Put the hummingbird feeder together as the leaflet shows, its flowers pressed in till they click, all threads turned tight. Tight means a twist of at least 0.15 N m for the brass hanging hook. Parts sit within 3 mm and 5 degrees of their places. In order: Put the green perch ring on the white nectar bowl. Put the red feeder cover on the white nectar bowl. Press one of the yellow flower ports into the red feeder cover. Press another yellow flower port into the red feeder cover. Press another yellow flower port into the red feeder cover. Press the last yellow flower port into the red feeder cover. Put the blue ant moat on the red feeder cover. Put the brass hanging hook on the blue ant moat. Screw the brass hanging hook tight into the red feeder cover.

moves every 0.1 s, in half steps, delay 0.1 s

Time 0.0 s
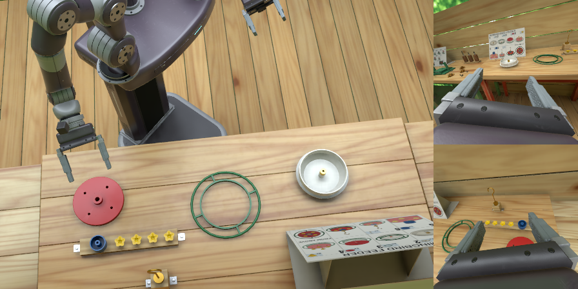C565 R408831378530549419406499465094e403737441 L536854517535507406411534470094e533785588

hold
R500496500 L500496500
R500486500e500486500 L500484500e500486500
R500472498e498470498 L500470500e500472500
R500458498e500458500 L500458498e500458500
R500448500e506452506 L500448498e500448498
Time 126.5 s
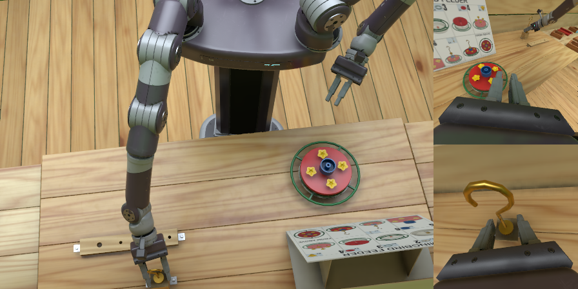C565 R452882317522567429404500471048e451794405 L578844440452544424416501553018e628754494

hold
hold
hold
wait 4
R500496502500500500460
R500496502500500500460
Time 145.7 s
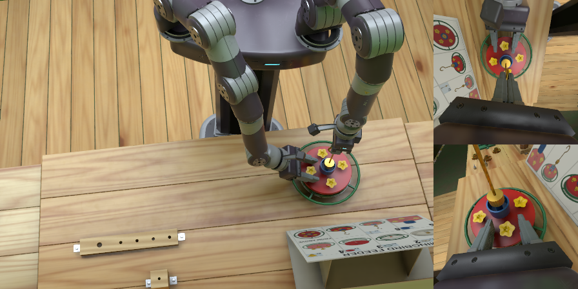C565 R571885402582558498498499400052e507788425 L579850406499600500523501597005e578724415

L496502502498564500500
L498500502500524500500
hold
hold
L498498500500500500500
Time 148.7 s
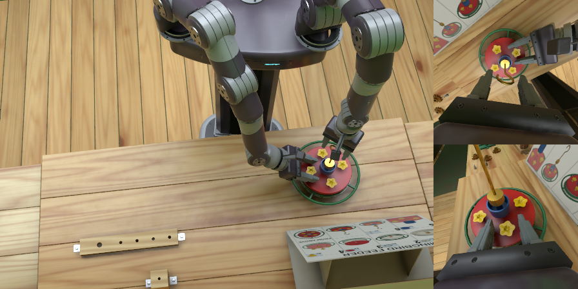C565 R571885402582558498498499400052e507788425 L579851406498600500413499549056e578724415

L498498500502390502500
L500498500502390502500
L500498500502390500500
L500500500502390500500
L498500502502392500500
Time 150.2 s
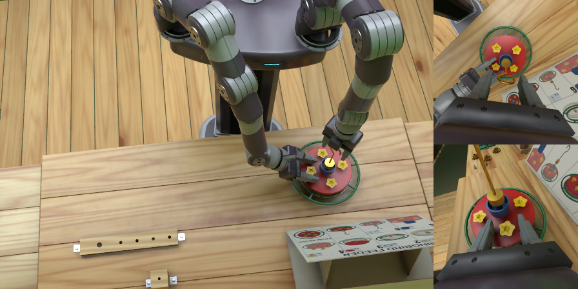C565 R571885402582558498498499400052e507788425 L579851406500600500583500445056e578724414

L500500502500390500500
L498500500500390500500
L498498502500390500500
L500498502500390500500
L500498500500390500500
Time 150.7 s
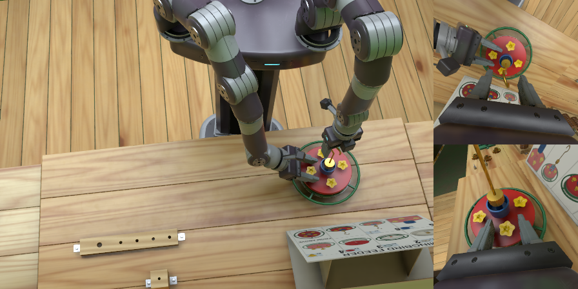C565 R571885402582558498498499400052e507788425 L579851406500600500585500552056e577724413

L500498500500390500500e500500494
L500498500498390500500
L500500500498390500500
L500500500498390500500
L498498500500390500500
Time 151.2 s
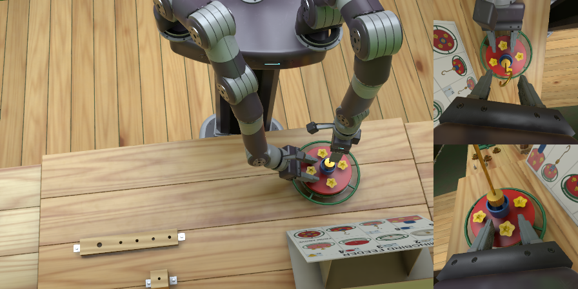C565 R571885402582558498498499400052e507788425 L579851406501600500511500599056e577724414

L498498500500390500500
L500498500498390498500
L500500500498390498500
L500500502498390500500
L498498502498390500500
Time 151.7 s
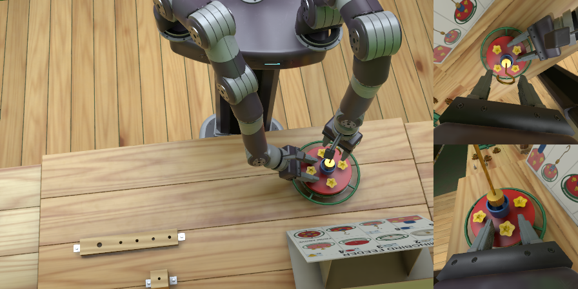C565 R571885402582558498498499400052e507788425 L579851406502600501421501561056e577724413

L498498500498390500500
L500498500498390500500
L500500500498390500500
L500500502498390500500
L498498502498390500500
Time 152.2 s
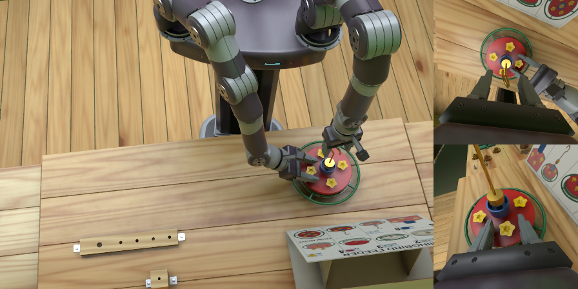C565 R571885402582558498498499400052e507788425 L579851406501600500411501454056e577724414

L498498500498418500500
L498500500500464498500
hold
L500498500
hold
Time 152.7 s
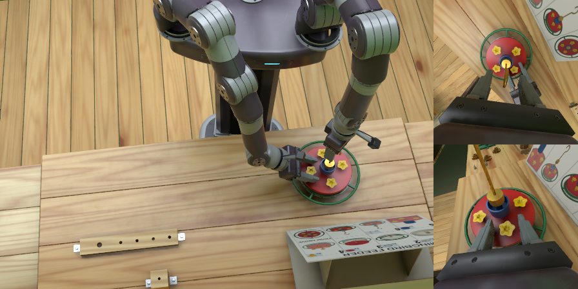C565 R571885402582558498498499400052e507788425 L579851406502600501434502425056e576724414

L500500502500500500460
L498500502500500500460
L498498502500500500460
L500498502500512500477
L500498502500532500500
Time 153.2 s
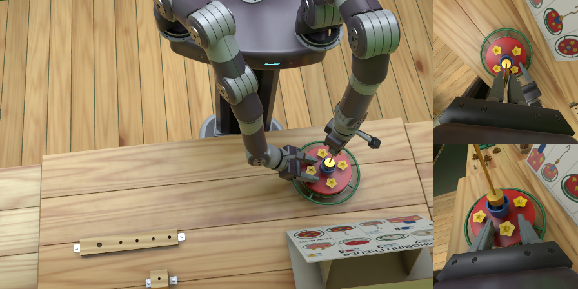C565 R571885402582558498498499400052e507788425 L579851406502600501433502426004e576724414

L500498502500560500500
L500498502502588500500
L500498502502604500500
L500498502502608500500
L500498502504608500500
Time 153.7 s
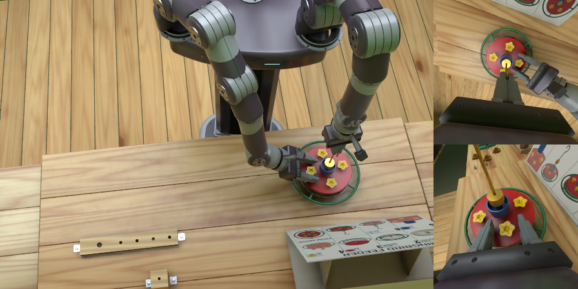C565 R571885402582558498498499400052e507788425 L579851406502600500401502487005e576724415

L500500502504608500500
L498500502502610500500
L498500502502608500500
L498500502502608498500
L498500502502608498500
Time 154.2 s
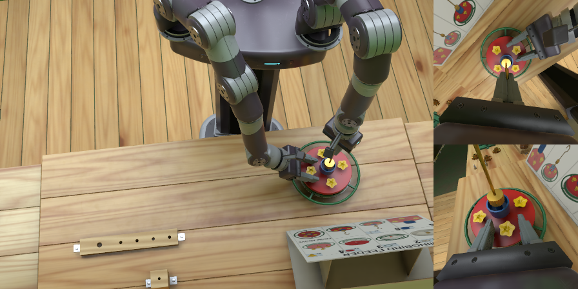C565 R571885402582558498498499400052e507788425 L580851406501600500436501577005e577724415

L498500504502608500500
L498500504502608500500
L498500504502608500500
L498500504502608498500
L498500504502608498500
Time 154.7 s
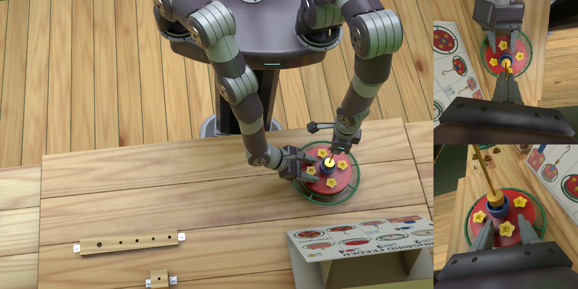C565 R571885402582558498498499400052e507788425 L580851406500600500531500595005e577724414

L498500504502608500500
L498500504500608500500
L498500504500610500500
L498500504500610500500
L498500504500608500500
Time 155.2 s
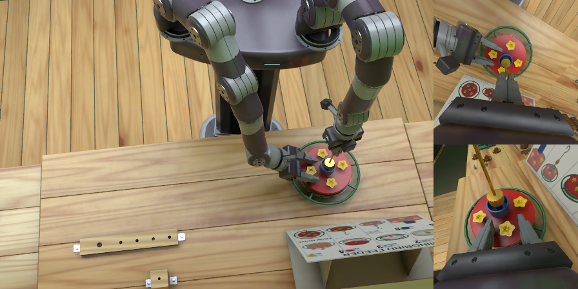C565 R571885402582557498498499400052e507788425 L579851406500600500599500514005e578724413

L498500504500606500500
L498500504500608500500
L498500504500610500500
L498500504500608500500
L498500504498608500500
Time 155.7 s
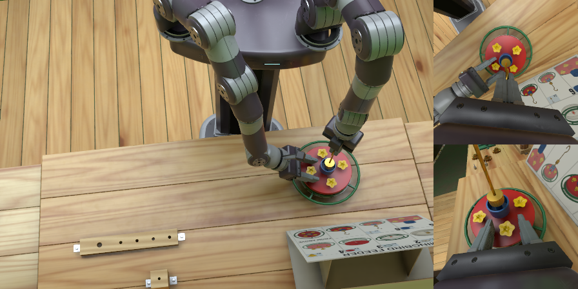C565 R571885402582557498498499400052e507788425 L579851406499600500572501431005e578724413

L500500504498608500500
L500500504498608500500
L500500504498608500500
L500500502498608500500
L500500502498608500500
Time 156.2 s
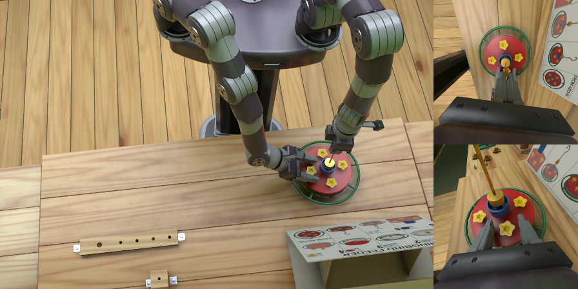C565 R571885402582557498498499400052e507788425 L579851406498600500471499404005e578724414

L500500502498608500500
L498500502498608498500
L498500500498608498500
L498500500496608500500
L498500500496608500500
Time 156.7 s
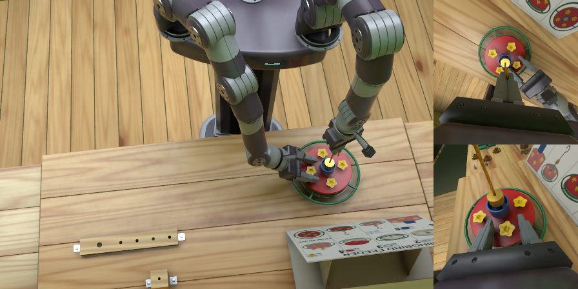C565 R571885402582558498498499400052e507788425 L579851406498600500407499464005e578724414

L498500500496608500500
L498500500496610500500
L498500500498608500500
L498500500498608500500
L498500500498610500500
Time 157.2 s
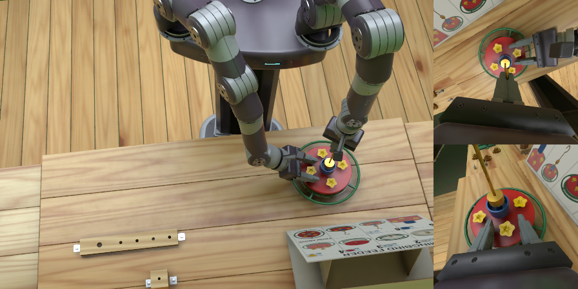C565 R571885402582558498498499400052e507788425 L579851406498600500420499559005e578724415

L496500500498610500500
L496500502498608500500
L496500502498608500500
L496500502498608500500
L498500502500608500500
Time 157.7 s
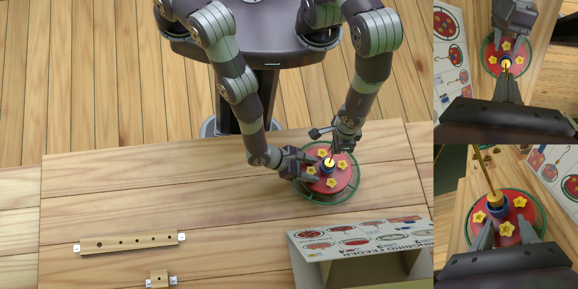C565 R571885402582557498498499400052e507788425 L579851406499600500508501600005e578724416

L498500504500608498500
L498500504500580498500
L498500504500536498500
hold
hold
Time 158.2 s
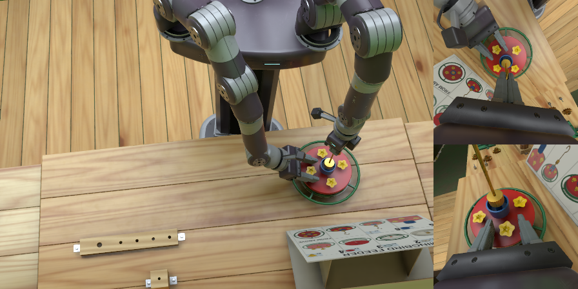C565 R571885402582557498498499400052e507788425 L579851406499600500568500573005e577725416

L498498502500500500500
hold
hold
L498498502
L498498502500500500500
hold
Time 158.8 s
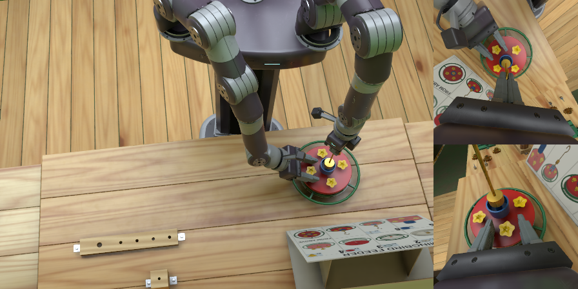C565 R571885402582557498498499400052e507788425 L579851406499600501569500572005e577725415

hold
hold
L498498502500498500540
L498498502500498500540
L498498500500498500540
L500500500500498500513
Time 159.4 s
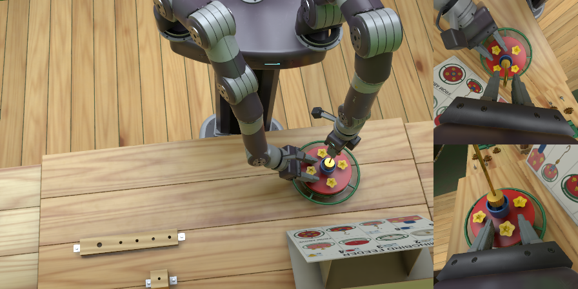C565 R571885402582558498498499400052e507788425 L579851406499600501569500572053e577725416

L500500500
L498500500498464500500
L498500502498420500500
L498500504500394500500
L498500502502388502500
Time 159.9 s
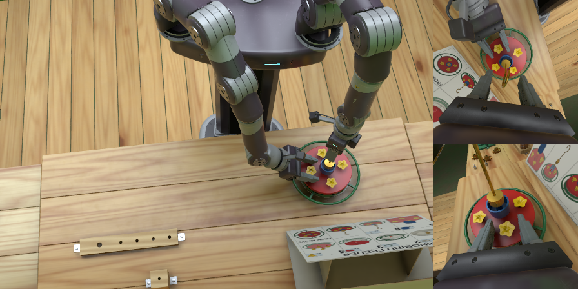C565 R571885402582558498498499400052e507788425 L579851406499600500547501588056e577725417

L498498500502390502500
L498498500502390502500
L498500500500390500500
L500500500500390500500
L500498500502392502500
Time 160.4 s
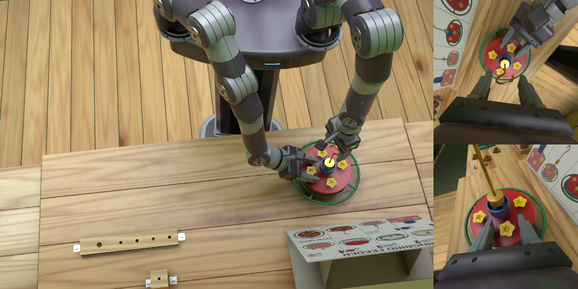C565 R571885402582558498498499400052e507788425 L579851406498600500448499585056e578725416

L498498500502390502500
L498500500502390502500
L500500500502390500500
L500498500502390500500
L498498500502390500500
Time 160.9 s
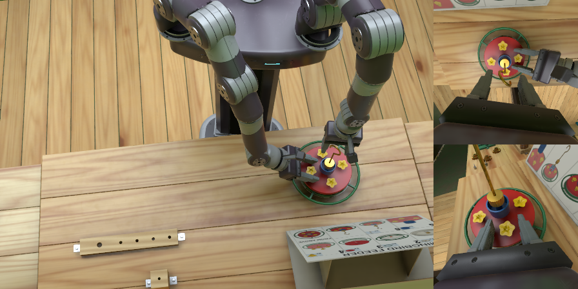C565 R571885402582558498498499400052e507788425 L579851406498600500401498490056e578725415

L498498500502390500500
L498500500502390500500
L500500500502390502500
L500500500502390502500
L500498500502392500500
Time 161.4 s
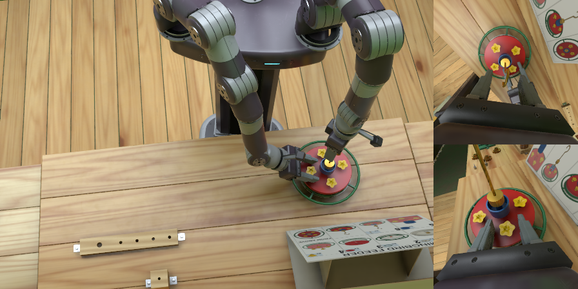C565 R571885402582558498498499400052e507788425 L579851406498600500448499414056e578725414

L498500502502390500500
L498500502502390500500
L500498502502392500500
L500498502502390500500
L500500500502390500500
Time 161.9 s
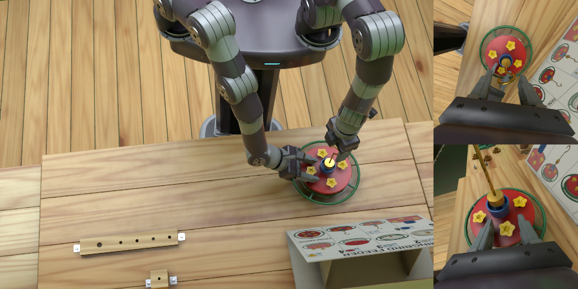C565 R571885402582558498498499400052e507788425 L579851406499600500546500411056e578724414

L498500500502390500500
L498500500500390500500
L500498500500390500500
L500498502502390500500
L500500502502390500500
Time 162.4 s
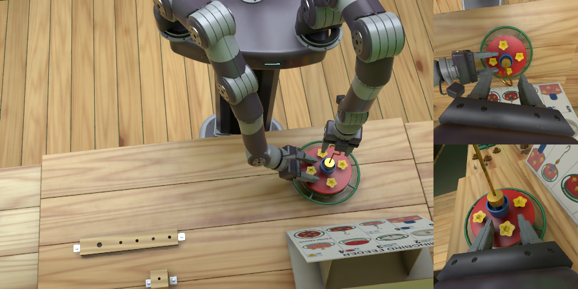C565 R571885402582558498498499400052e507788425 L579851406499600500600501493056e578724412

L498500500500390500500e498500492
L498500500500390500500
L500500500500390500500
L500498502498390500500
L500498502498390500500
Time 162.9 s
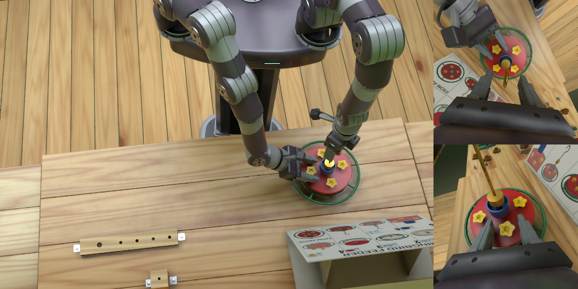C565 R571885402582558498498499400052e507788425 L579851406500600501558499581056e578724412

L500498500500390500500
L500498498500390500500
L500498498500390498500
L498500500498390498500
L498500502498390500500
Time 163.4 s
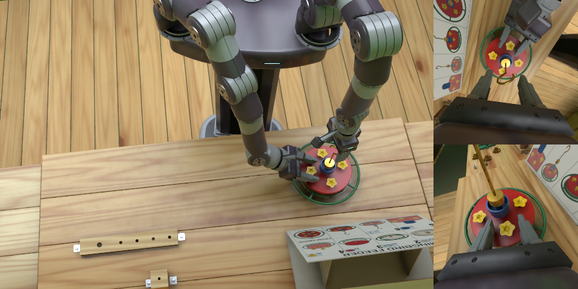C565 R571885402582558498498499400052e507788425 L579851406501600501461500592056e577724413

L500498502498390500500
L500498502498390500500
L500500500498390498500
L500500500498390498500
L498498500498390500500
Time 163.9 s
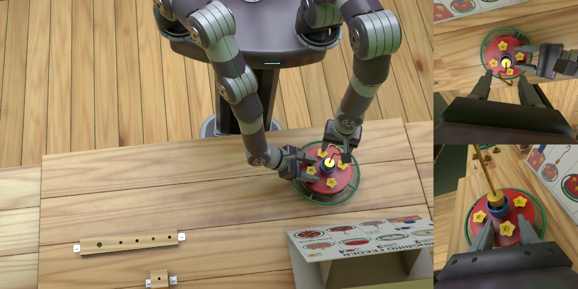C565 R571885402582558498498499400052e507788425 L579851406501600500401501514056e577725414

L498498500498390500500
L500500502498392500500
L500500502498424500500
L498498500500466500500
hold
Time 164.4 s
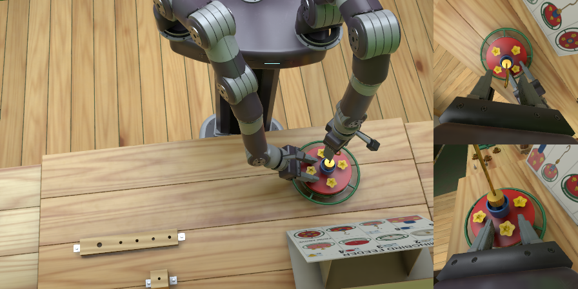C565 R571885402582558498498499400052e507788425 L580851406502600500430501429056e576725415

hold
hold
hold
L500500502500502500460
L500500502500500500460
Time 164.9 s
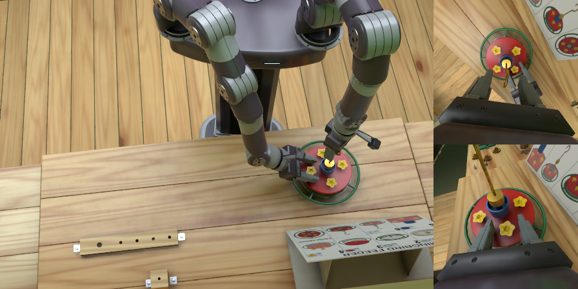C565 R571885402582558498498499400052e507788425 L579851406502600501432502426056e576725414

L498498502500500500460
L498498500500500500484
hold
hold
L498498502500506500500
L498498502500524500500
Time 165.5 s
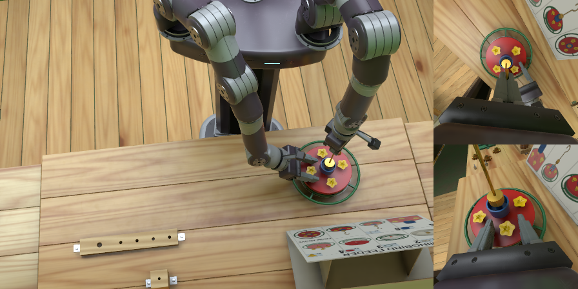C565 R571885402582558498498499400052e507788425 L579851406502600501432502426005e576725414

L500498502500548500500
L498498502502576500500
L498498502502596500500
L498498502502606500500
L498498502502608500500
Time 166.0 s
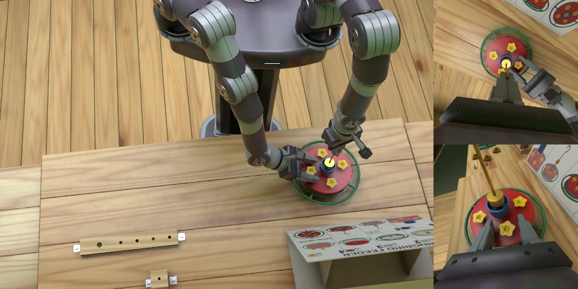C565 R571885402582558498498499400052e507788425 L579851406502600500404502470005e576725415

L498498502502608500500
L498498502504608500500
L498500502504608500500
L498500502502608500500
L498500504502608500500
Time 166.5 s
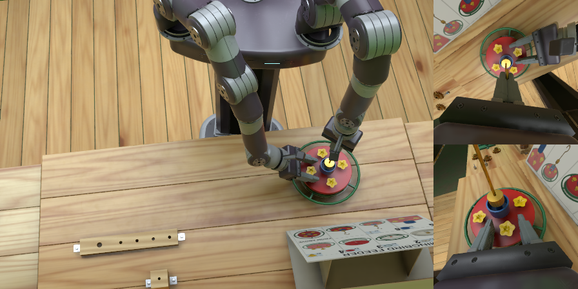C565 R571885402582558498498500400052e507788425 L579851406501600500424501565005e577725414

L498500504502608500500
L498500502502608500500
L498500502500606500500
L498500502500608500500
L498500504500608500500
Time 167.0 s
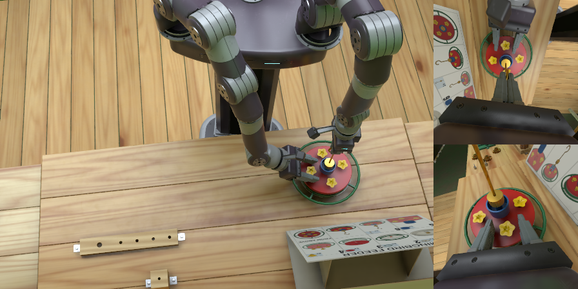C565 R571885402582558498498499400052e507788425 L579851406500600500513500599005e577725414

L496500502500608498500
L496500502500606500500
L498500502500608500500
L498500502500608500500
L498500502500606500500
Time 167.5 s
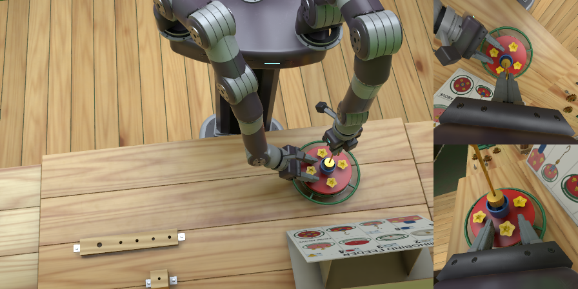C565 R571885402582557498498499400052e507788425 L579851406500600500591500542005e578725414

L498500504498608500500
L498500502498606500500
L498500502498606500500
L498500504498608500500
L498500502498608500500
